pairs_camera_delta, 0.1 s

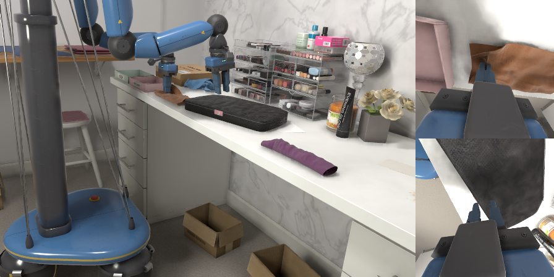R 52 -178 1343, 9 91 41, 84 -29 45, 25. L -188 -223 1705, -6 94 32, 52 31 -79, 2. Base. Camera 1126, 6 -94 -32

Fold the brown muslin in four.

R: position x=+0 y=+0 z=+0 | L: position x=+0 y=+2 z=+2 rotation rx=-0.1 ry=+0.0 rz=-0.1 grip=+24 | base forward=+0 left=+0 turn_left=+0.0
